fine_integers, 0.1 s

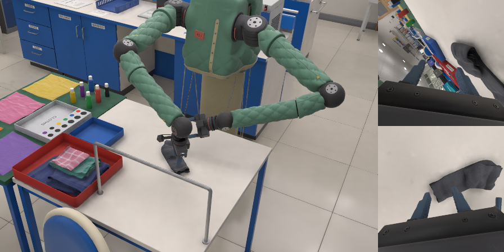R 793 202 88, -16 -18 -97, -69 -69 24, 48. L 593 125 104, 34 -87 -35, 59 49 -64, 69. Base. Camera 2056 918 1242, -74 -39 -56, -49 87 4
79305,20179,8767,26891,-11090,-1086,4782,59304,12467,10363,4811,21099,-12371,6939,0,0,0

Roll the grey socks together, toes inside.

79269,20626,8566,26862,-10971,-1085,4782,59369,12474,10343,5286,20848,-12054,6939,3,-5,1
